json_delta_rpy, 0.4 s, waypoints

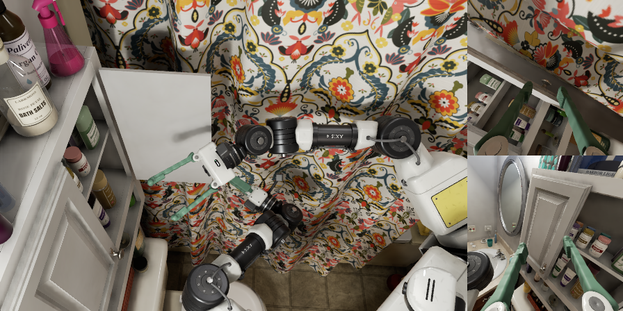R 591 260 1600, 10 98 -15, 90 -3 43, 80. L 674 10 1342, 97 20 9, 16 -31 -94, 56. Camera 217 429 2357, 39 -40 -83, -67 -75 4

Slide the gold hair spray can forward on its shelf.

{"right": {"position": {"x": 40.6, "y": 12.2, "z": -24.6}, "rotation": {"roll": 5.1, "pitch": 6.2, "yaw": -8.9}}, "left": {"position": {"x": -10.0, "y": 76.5, "z": -4.2}, "rotation": {"roll": -17.0, "pitch": -1.9, "yaw": -0.2}}}
